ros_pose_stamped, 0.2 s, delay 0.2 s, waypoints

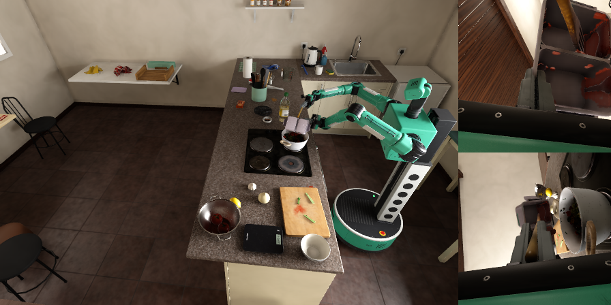R 736 -249 240, 52 85 -11, 0 -12 -99, 8. L 705 -25 259, 80 47 38, 11 50 -86, 2. Base. Camera 835 1632 1305, 21 -73 -65, -97 -25 -3
right_pose: {position: {x: 0.7358, y: -0.2487, z: 0.2395}, orientation: {x: -0.722, y: 0.178, z: -0.202, w: 0.637}}
right_gripper: {position: 0.0084}
left_pose: {position: {x: 0.7046, y: -0.0253, z: 0.2585}, orientation: {x: -0.421, y: 0.367, z: -0.266, w: 0.786}}
left_gripper: {position: 0.0024}
base: {forward: 0.0000, left: 0.0000, turn_left: 0.000}

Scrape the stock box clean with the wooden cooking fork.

right_pose: {position: {x: 0.7415, y: -0.1959, z: 0.2631}, orientation: {x: -0.760, y: 0.173, z: -0.200, w: 0.593}}
right_gripper: {position: 0.0004}
left_pose: {position: {x: 0.7045, y: -0.0249, z: 0.2589}, orientation: {x: -0.420, y: 0.366, z: -0.267, w: 0.786}}
left_gripper: {position: 0.0000}
base: {forward: -0.0001, left: 0.0006, turn_left: 0.000}
